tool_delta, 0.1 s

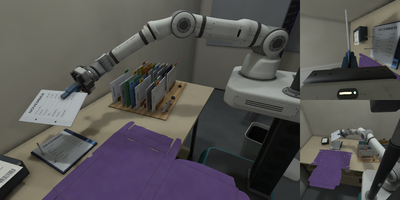R -341 297 542, -57 35 -74, 7 92 39, 3. Base. Camera 535, -1 51 86, 100 3 0

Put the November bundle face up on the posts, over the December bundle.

R492536532510514510497 B500500500
